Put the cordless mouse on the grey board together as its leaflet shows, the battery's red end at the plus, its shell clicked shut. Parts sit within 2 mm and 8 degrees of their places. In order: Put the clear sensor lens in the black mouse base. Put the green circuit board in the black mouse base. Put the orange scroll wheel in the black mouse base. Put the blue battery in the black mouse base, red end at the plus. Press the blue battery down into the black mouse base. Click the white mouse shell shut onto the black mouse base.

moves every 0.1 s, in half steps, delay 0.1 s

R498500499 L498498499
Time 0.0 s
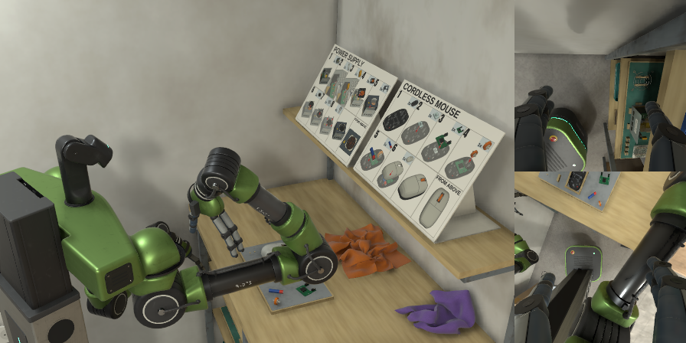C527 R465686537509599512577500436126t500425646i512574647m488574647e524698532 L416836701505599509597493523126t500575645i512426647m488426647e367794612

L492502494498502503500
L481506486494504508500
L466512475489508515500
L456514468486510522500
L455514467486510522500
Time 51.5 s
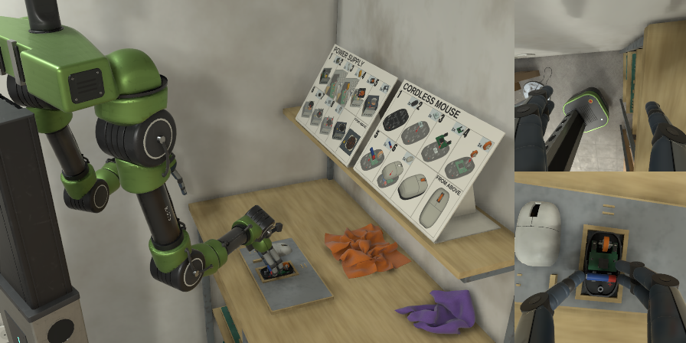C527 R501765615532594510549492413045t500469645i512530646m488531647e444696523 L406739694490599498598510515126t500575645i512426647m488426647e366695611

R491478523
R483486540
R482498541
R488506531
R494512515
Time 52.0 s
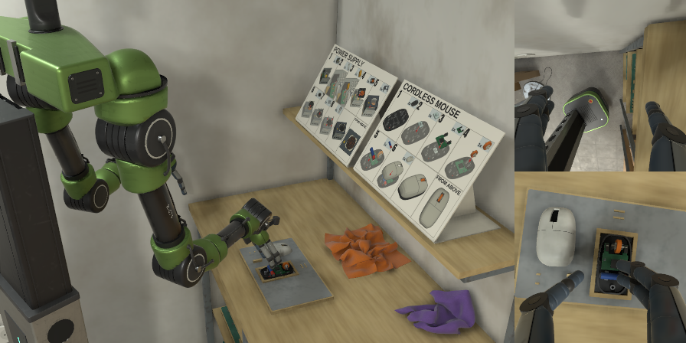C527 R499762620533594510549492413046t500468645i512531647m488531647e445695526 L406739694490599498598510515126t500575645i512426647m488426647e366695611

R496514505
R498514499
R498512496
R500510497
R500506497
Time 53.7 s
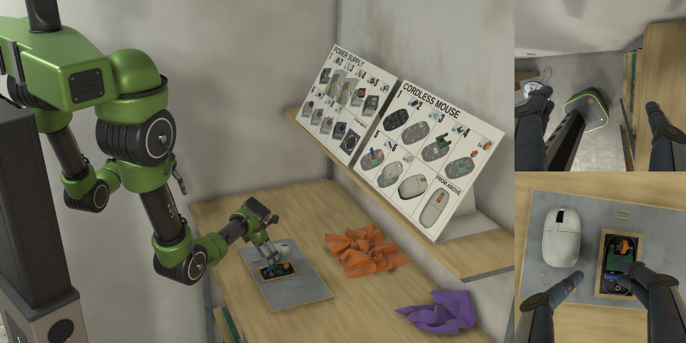C527 R499762622532594510549492413046t500468645i512531647m488531647e445695527 L406739694490599498598510515126t500575645i512426647m488426647e366695611

R505466511520500507500
R507466520530500510500
R512470528538500513500
R514476535541500512500
R516480542530504510500
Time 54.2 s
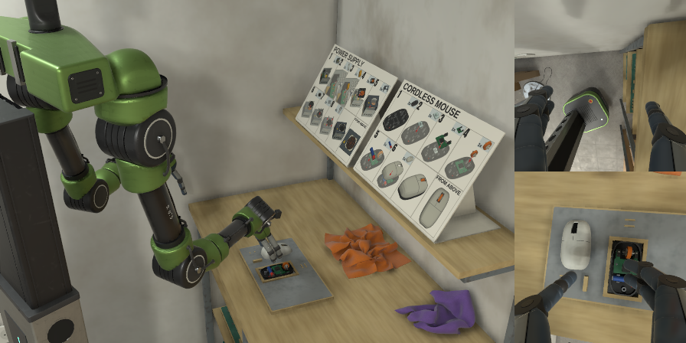C527 R499756626528593524550508413067t500457645i512542647m488542647e445695525 L406739694490599498598510515126t500575645i512426647m488426647e366695611

R517486547516508505500
R515494551498510499500
R512500551485512494500
R509506546475514489500
R507508538472514487500
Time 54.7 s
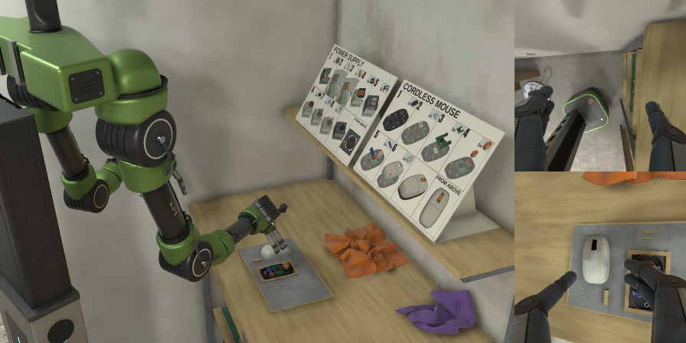C527 R503754636527591531545517412067t500457645i512542647m488542647e449693531 L407739694490599498598510515126t500575645i512426647m488426647e366695611

R505512526477512488500
R503512517483508493500
hold
R502502501
hold
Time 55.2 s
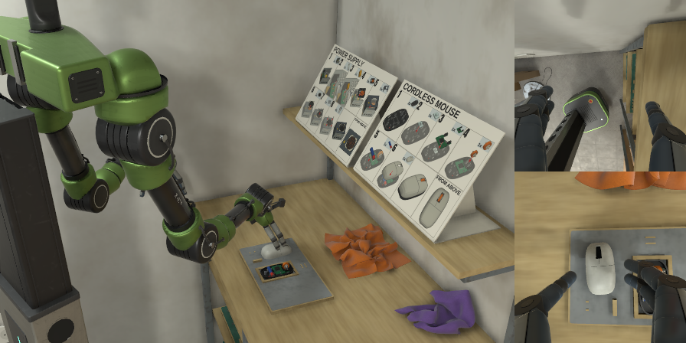C527 R504757642534593515538501408067t500457645i512542647m488542647e451690541 L406739694490599498598510515126t500575645i512426647m488426647e366695611

hold
hold
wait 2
R500504500
R500512500
R500530500
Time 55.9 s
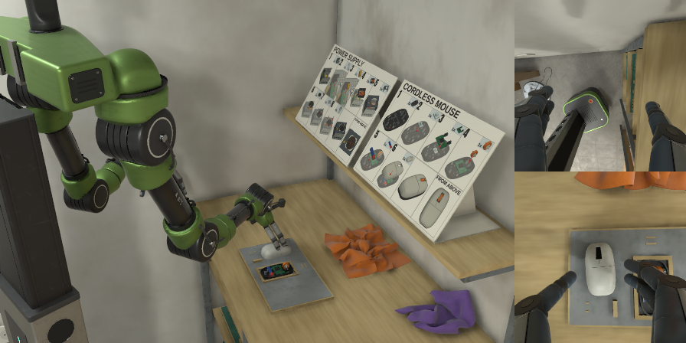C527 R504757642535593515538500408067t500457645i512542647m488542647e452689542 L406739694490599498598510515126t500575645i512426647m488426647e366695611

R500544497
R500546497
R500538497
R500524497500500500500
R500512497
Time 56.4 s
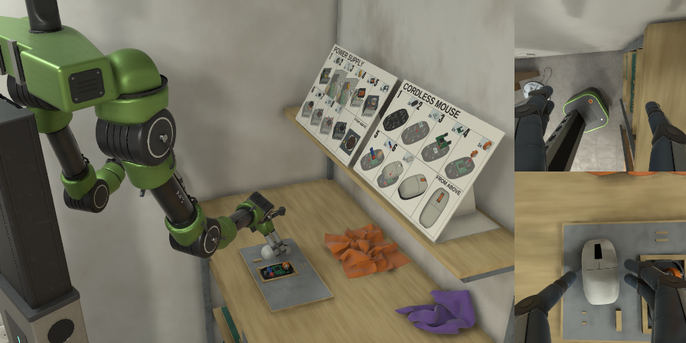C527 R505765642535593514538500408067t500457645i512542647m488542647e453688544 L406739694490599498598510515126t500575645i512426647m488426647e366695611

R500504497
R500500497
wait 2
Rt500509500i500492500m500492500
Rt500502500i500499500m500499500
Rt500505500i500496500m500495500
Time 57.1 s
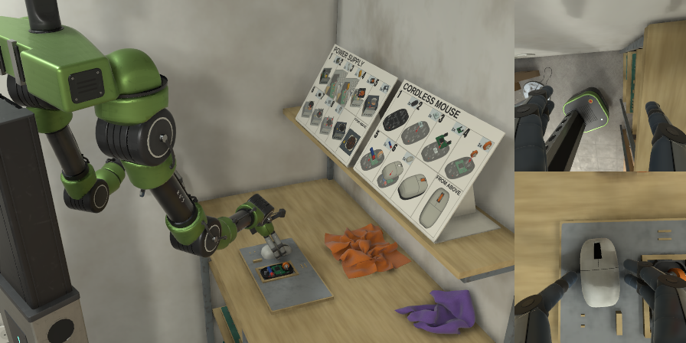C527 R505767642535593514538500408062t500461645i512539647m488540647e453688545 L406739694490599498598510515126t500575645i512426647m488426647e366695611

Rt500508499i500493499m500492499
Rt500510499i500492499m500491499
Rt500509499i500492499m500491499
Rt500508499i500493499m500491499
Rt500508499
R500492497m500491499
R500478497
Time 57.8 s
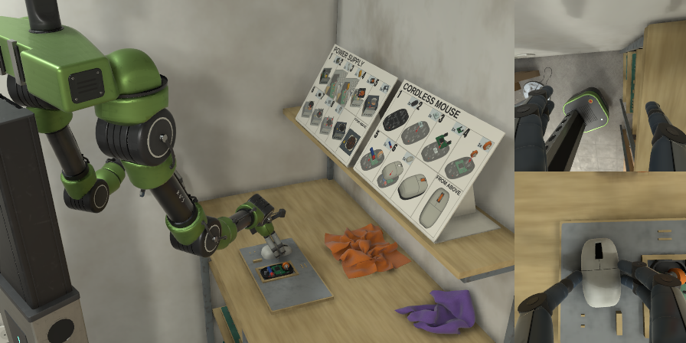C527 R505767642535593514538500408050t500467645i512532646m488535646e453688545 L406739694490599498598510515126t500575645i512426647m488426647e366695611

R499466494502500501500t500509498
R499458492506500502500
R500456480514498505500
R500456466523496509500
R501458448532496514500
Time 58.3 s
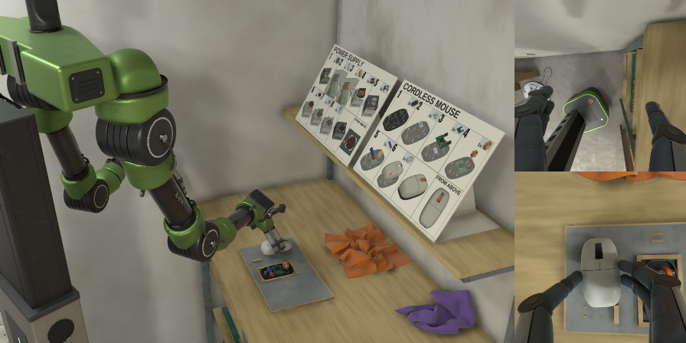C527 R504761641533593517539503408049t500467645i512532646m488535646e452690541 L406739694490599498598510515126t500575645i512426647m488426647e366695611

R499466437537496514500
R500474428531498512500
R498484424520502507500
R497494426502504501500
R495504429482508494500
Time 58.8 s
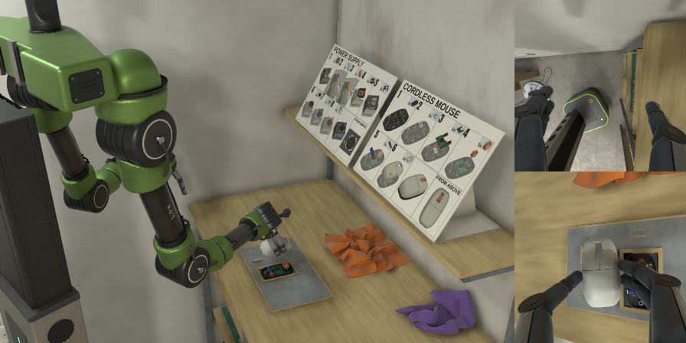C527 R504754629525589537539526412049t500467645i512532646m488535646e446695524 L406739694490599498598510515126t500575645i512426647m488426647e366695611

R496512438468510489500
R497522446463512486500
R496528458468510486500
R498528472477508491500
R500522483486504495500
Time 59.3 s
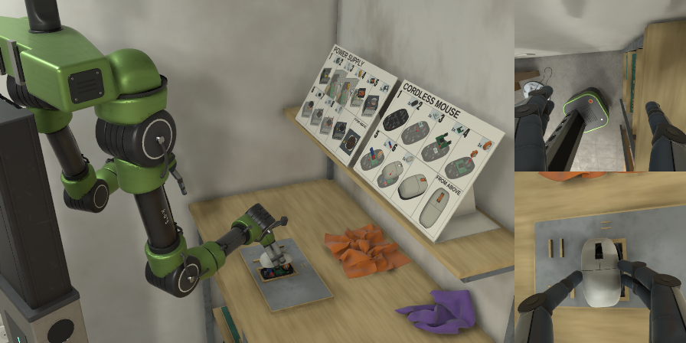C527 R504757616533593519534507406049t500467645i512532646m488535646e442697519 L406739694490599498598510515126t500575645i512426647m488426647e367695611

hold
hold
hold
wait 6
R498502499
R499506502498502499500
